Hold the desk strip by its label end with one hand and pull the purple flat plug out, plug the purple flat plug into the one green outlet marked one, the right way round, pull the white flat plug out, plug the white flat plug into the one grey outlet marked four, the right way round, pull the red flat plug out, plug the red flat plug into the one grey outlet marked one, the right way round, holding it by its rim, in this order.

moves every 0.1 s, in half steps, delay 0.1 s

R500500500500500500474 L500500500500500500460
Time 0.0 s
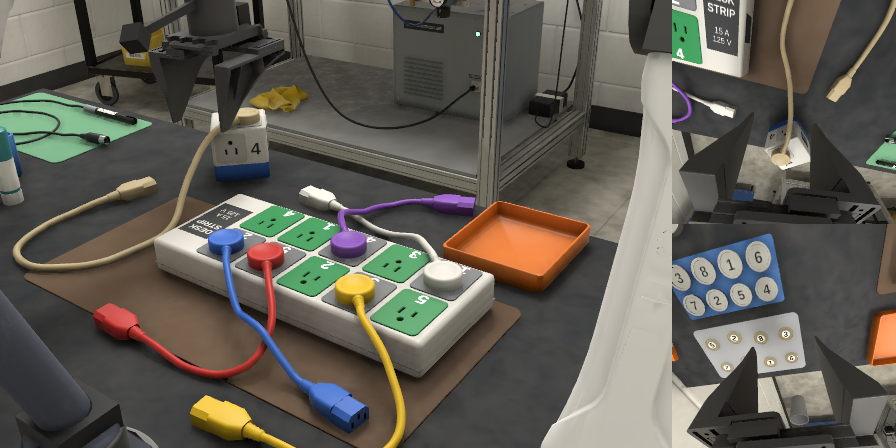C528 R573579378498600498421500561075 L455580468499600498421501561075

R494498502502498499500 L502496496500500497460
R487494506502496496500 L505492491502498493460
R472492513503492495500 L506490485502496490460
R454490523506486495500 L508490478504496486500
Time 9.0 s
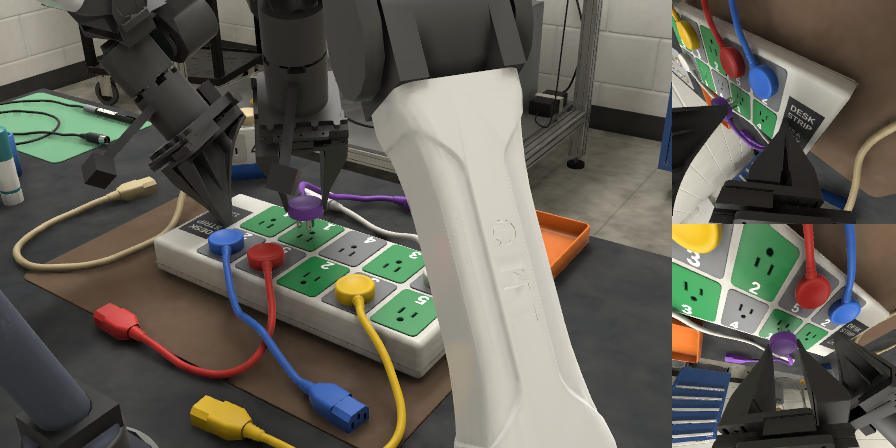C528 R485585425493593536400496491034 L465597432553584486432552552000

R496504501503500503500
R496508498
R495506497
R500512494497500500500
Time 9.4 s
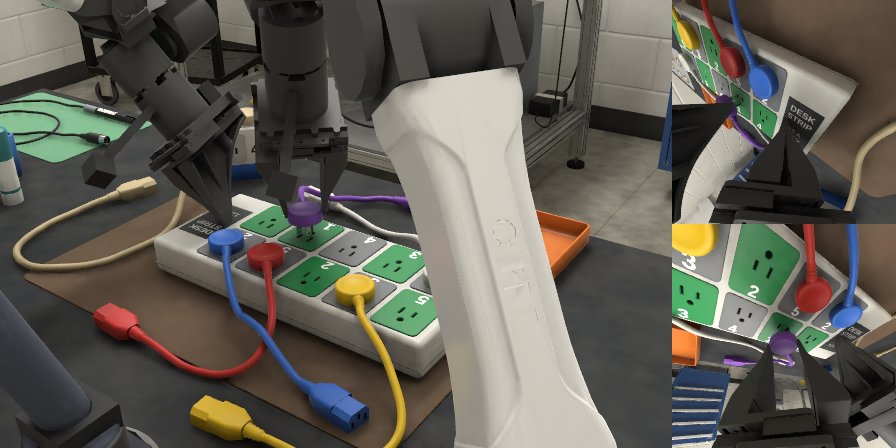C528 R485587425492593536401495491034 L465597432553584485432552552000

R503522487493500498500
R498522486
hold
R501518486492500499500
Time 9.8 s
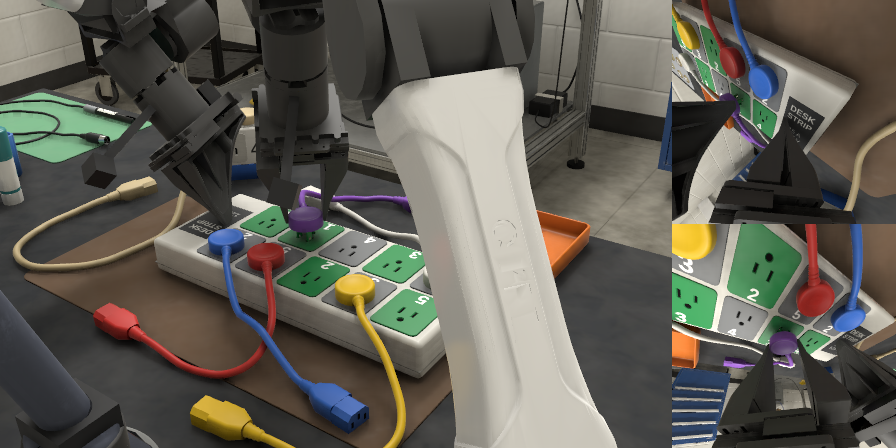C528 R485588425493593537401496491034 L465597432553584485432552552000

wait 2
R512556464478500492500
R522594439463500487500
R528624412449498483500
R537646385435498479500
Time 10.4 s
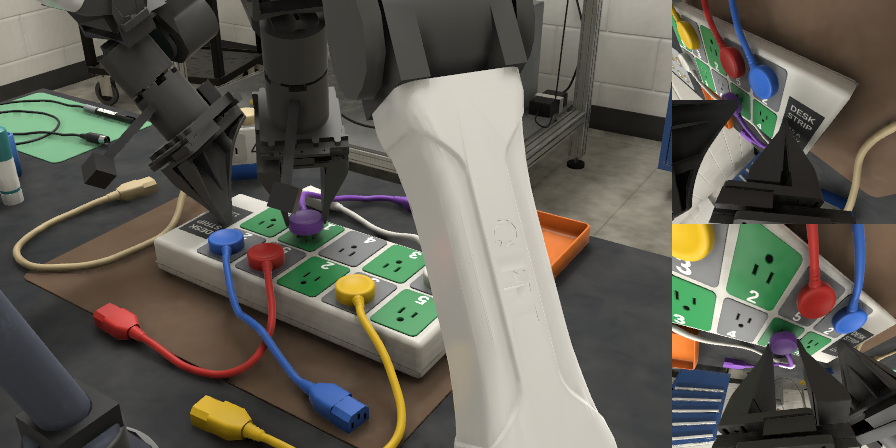C528 R486590425493593535400496491034 L465597432553584485432552552000

R546664365424500475500
R553682343414500473500
R559690331409500469500
R563696319405500468500
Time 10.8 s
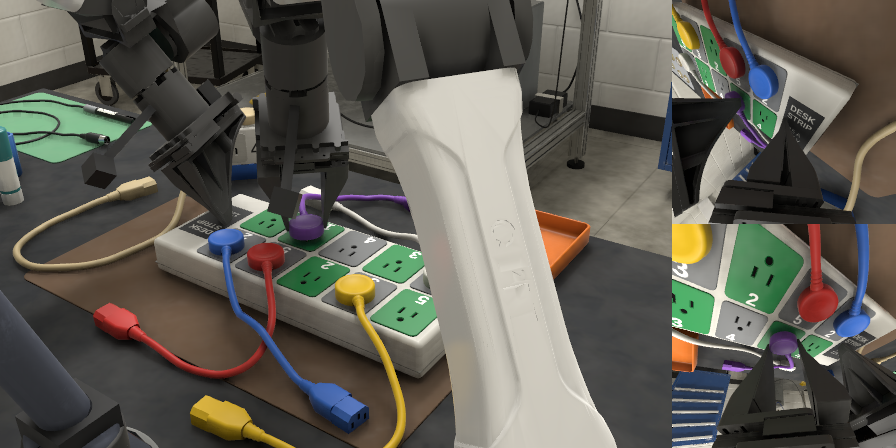C528 R486592424493594533400496491034 L465597432553584485432552552000

R564690318403500469500
R562672328410500471500
R542628379435500479500
R523576437466500487500
R507512489495502497500
R494460524515500506500
R494470518512500505500
R495492504504500502500
R496498501503498500500
R494498502503498500500
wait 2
R497498503501500502515
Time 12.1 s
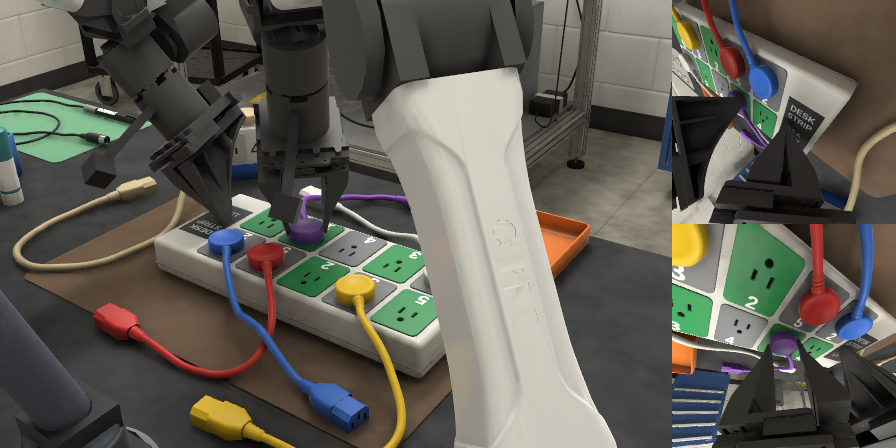C528 R485591425493593536401496491034 L465597432553584485432552552000

R496498501
R496484501500500500500
R498470501
R509464498501500502500
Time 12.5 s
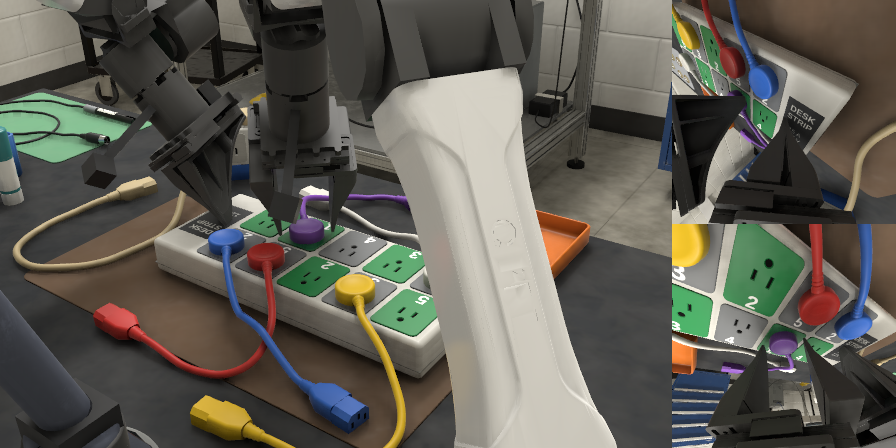C528 R485590425493593536400496491049 L465597432553584485432552552000

R521470488504502502500
R537476472503504500500
R552476459501508502500
R564480452498510501500 L374612431
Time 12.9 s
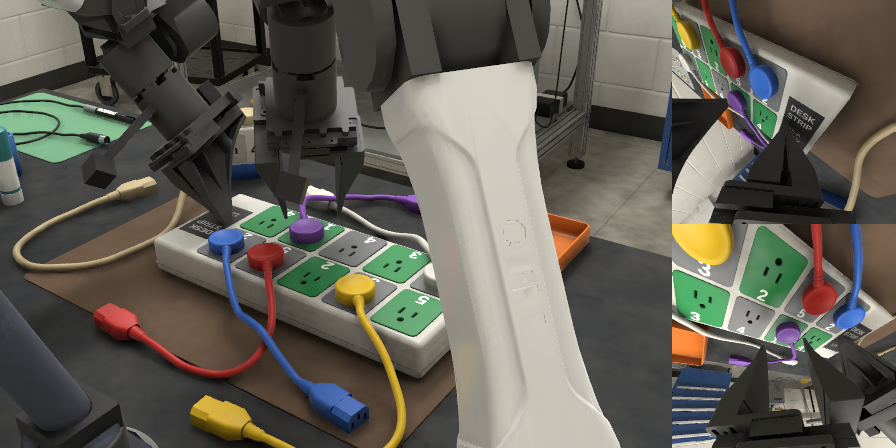C528 R489585423493593537400495492049 L465597432553584485432552552000

R571484448500512500500
R573494447500514500500
R571500445498514501500
R566506448498514501500
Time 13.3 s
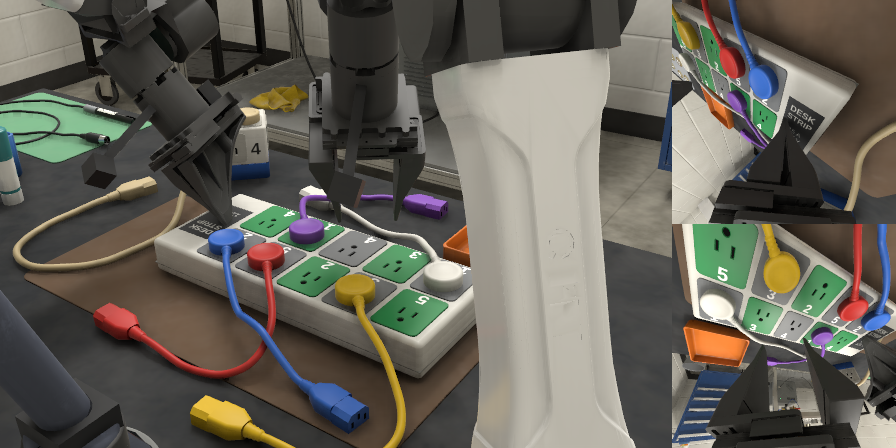C528 R503583412496593537400495501049 L465597432553583485432552552000

R558510454498512501500
R544512466496510501500
R529514478496508501500
R514508488
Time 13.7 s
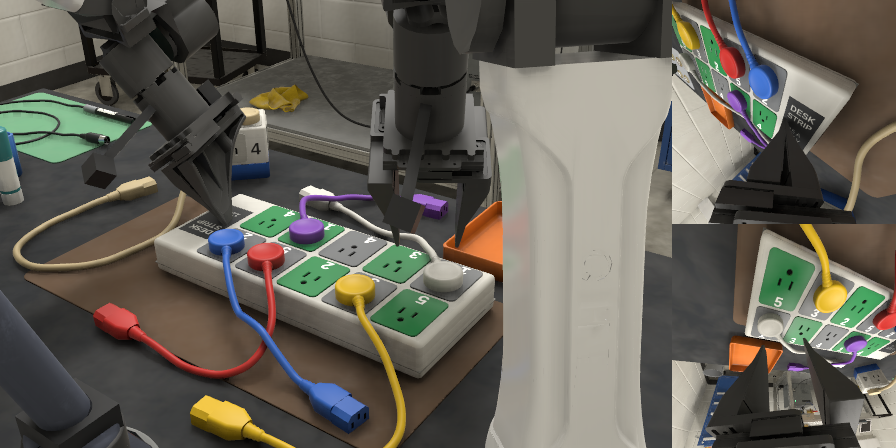C528 R514585403499594534401495510049 L465597432553583485432552552000

hold
R502498499
hold
R500498500
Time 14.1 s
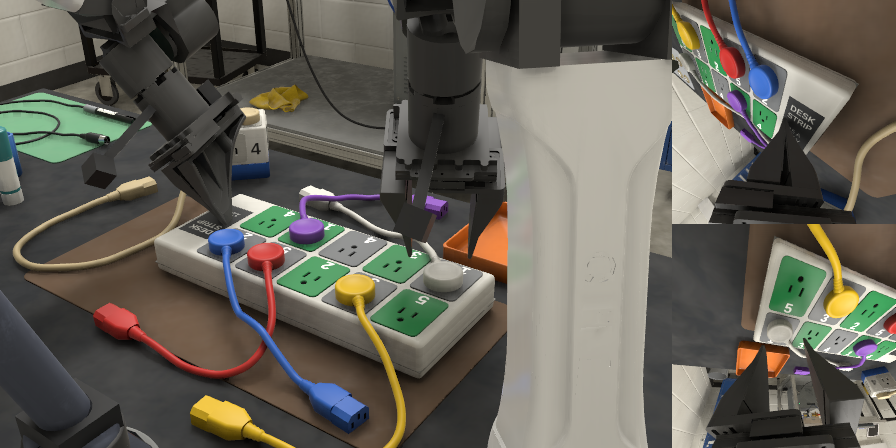C528 R516586402500595533401496512049 L465597432553583485432552552000

R504510499500500500500
R506522498498500501500
R503526497498500501500
R503526500
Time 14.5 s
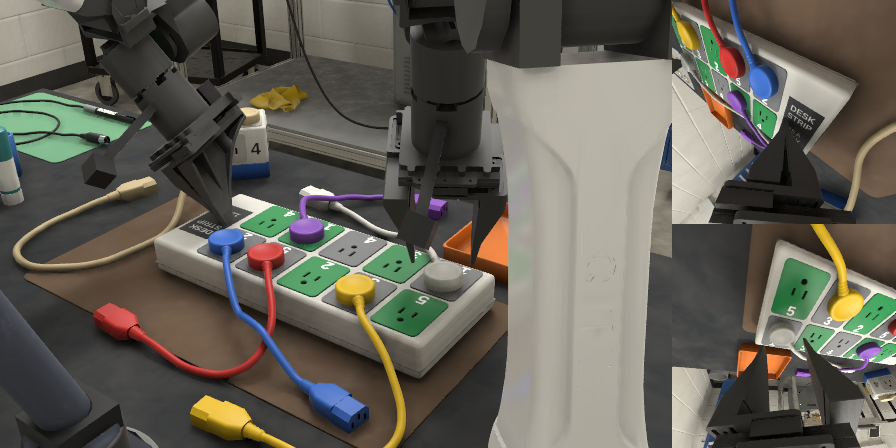C528 R517588401500595532401496512049 L465597432553583485432552552000

R503522500
R502516499
R500510500
hold
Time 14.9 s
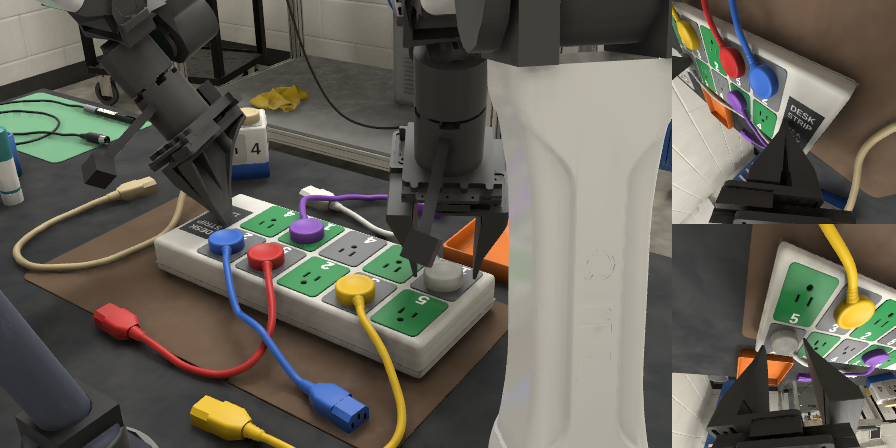C528 R517592401500595532401496513049 L465597432553583485432552552000

hold
hold
R500504500500500500460
R498506501500500500460
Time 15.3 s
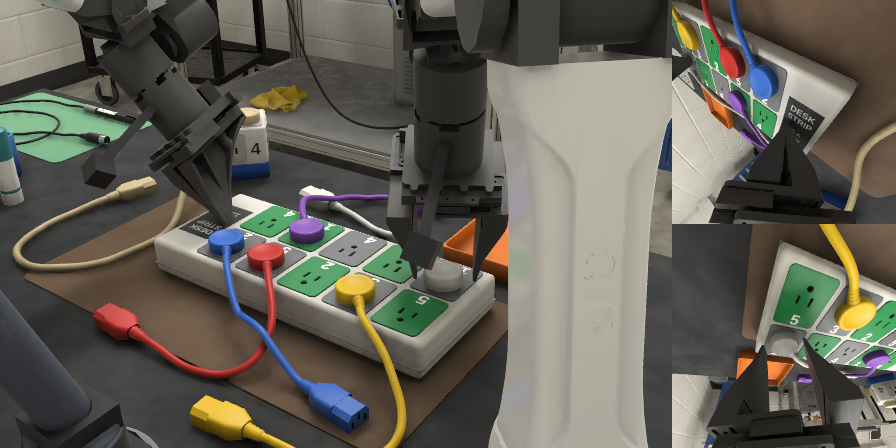C528 R517592401500595532401496512048 L465597432553583485432552552000

R500506500498500501462
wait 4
R500482518508500501500 L378610433484510568500
R500460534519500505500 L379608434
R496444545526498515500 L379608434486508567500
R494432552531498521500
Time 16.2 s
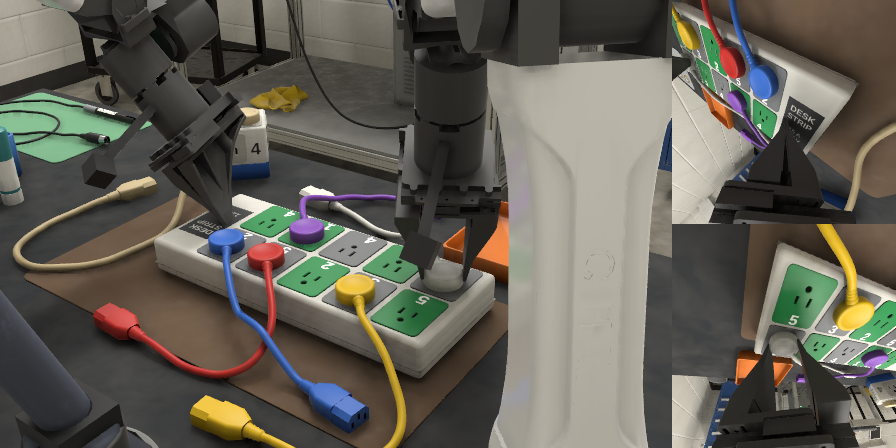C528 R517592402498595532401494513034 L465597432553583485432552552000

R494432555531500497500
R495432554533504475500 L379608434483510567500
R498430554533502496500
R498430554532498525500
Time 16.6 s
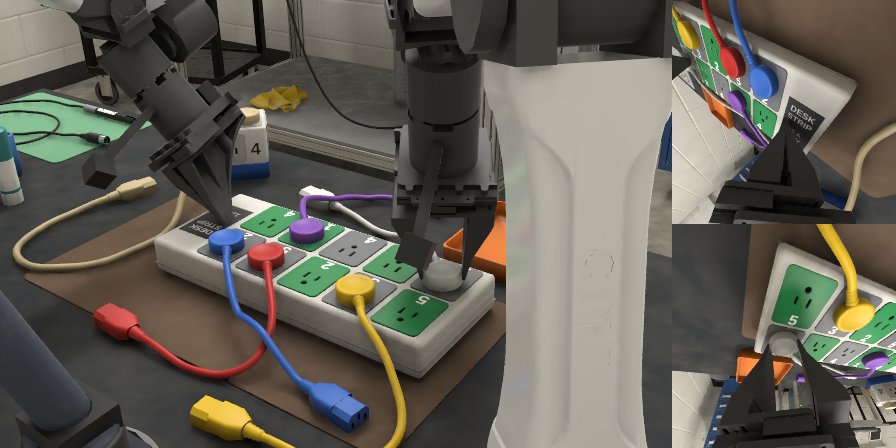C528 R517591402503594533401499513034 L465597432553583485432552552000

R494430555532498510500
R497430555533502477500
R499430555533502496500
R498430554532498525500
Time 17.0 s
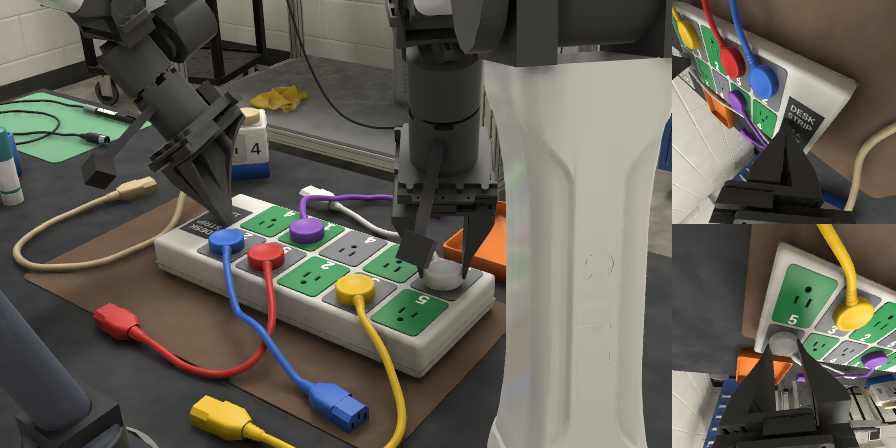C528 R517591402503595533401499512034 L465597432554583485432552552000

R495430554532498510500
R495430554533502477500
R498430554532502494500
R498430554532500525500
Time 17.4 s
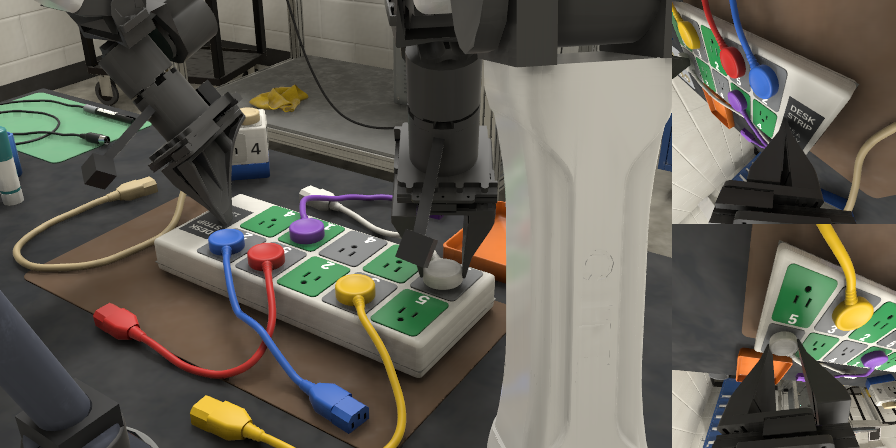C528 R517591402503594533401499512034 L465597432554583485432552552000

R495430554532498510500
R495430554534502479500
R498430554533502496500
R498430554532500525500
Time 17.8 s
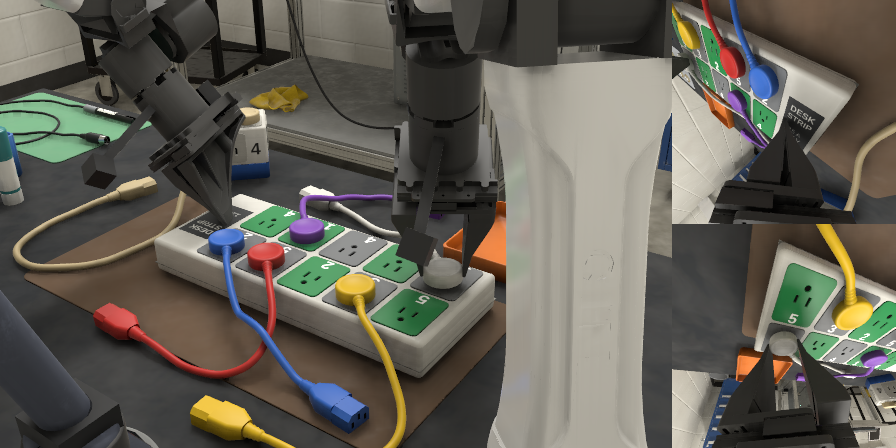C528 R517591402503594533401499512034 L465597432554583485432553552000

R495430554532498510500
R495430554534502479500
R498430554533502496500
R498430554532500525500
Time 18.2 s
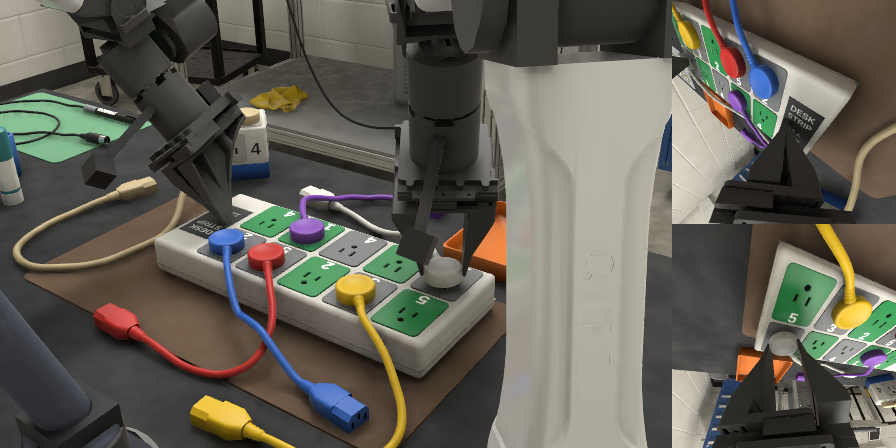C528 R517590402503595533401499512034 L465597432554583485433553552000

R495430554533500509500
R495430554534502479500
R498430554533502496500
R498430554532500525500
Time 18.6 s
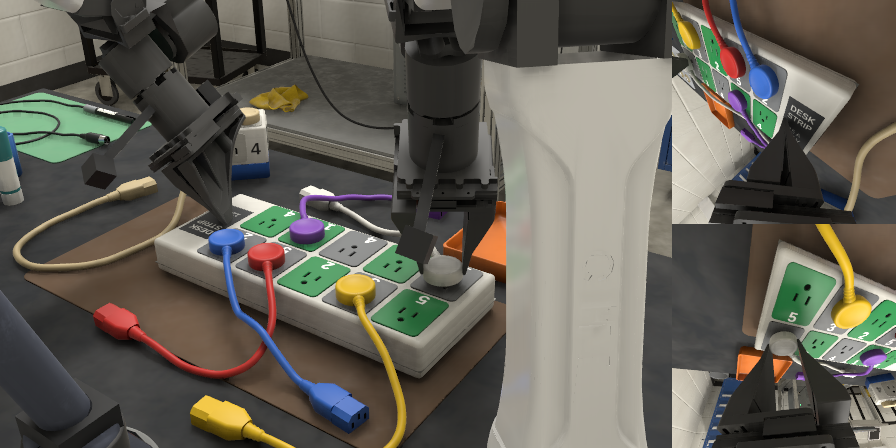C528 R517590402503594533401499512034 L465597432554583485433553552000

R495430554532500510500
R495430554533502477500
R498428554534502482500
R500428552534500506500
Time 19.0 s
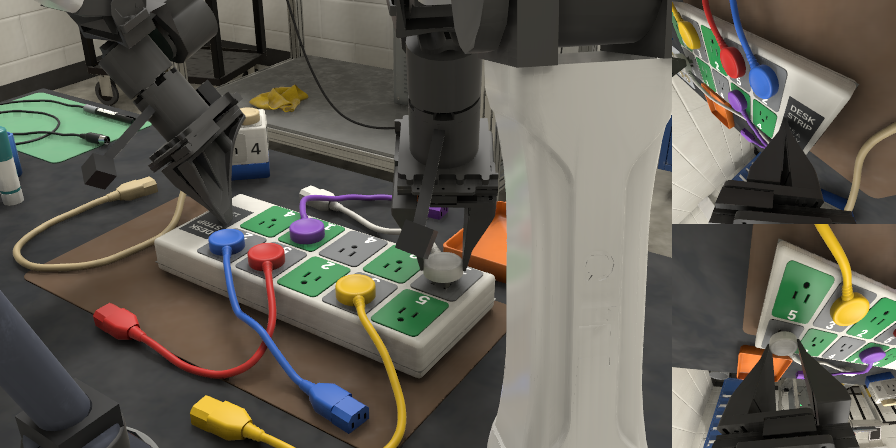C528 R517589402504594533401500512034 L465597432554583485433553552000

R497436552531500515500
hold
hold
R501486523511500501500
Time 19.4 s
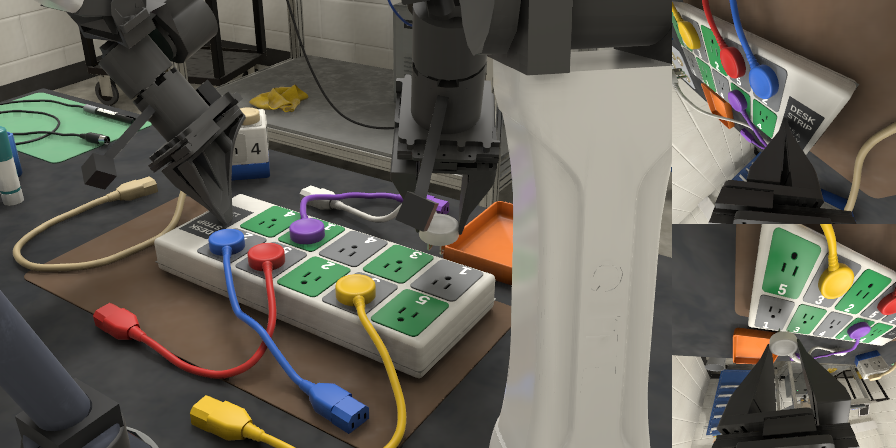C528 R516582406498591542401493512034 L465597432554583485433553552000

hold
hold
R485492520503500500500
R469494526500500500500
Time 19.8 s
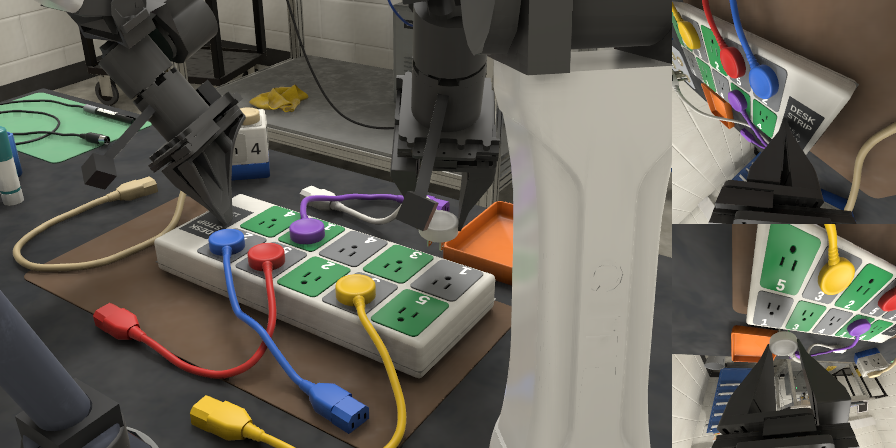C528 R516582407498590543401493512034 L465597432554583485433553552000

R452498533496500501500
R436504533490498501500
R427510535486500499500
R430516532486500499500
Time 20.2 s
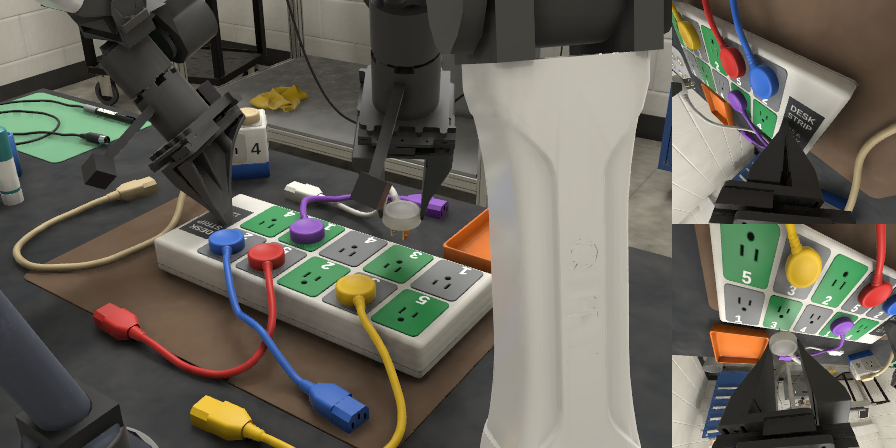C528 R506582412498592538401493512034 L465597432554583485433553552000

R445518525489500499500
R460516518492500496500
R478510511
R490504506
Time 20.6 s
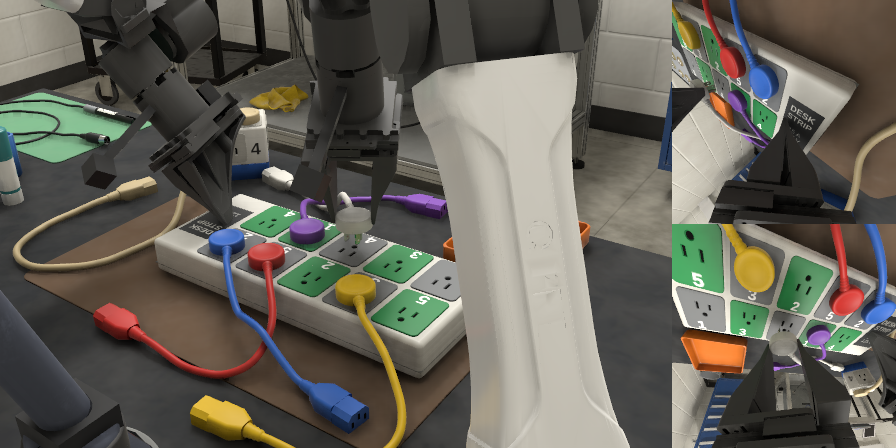C528 R497585417500595531401496512034 L465597432554583485433553552000

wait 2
R500504503500502503500
R500510503500502506500
R498514501
R501518502498502501500
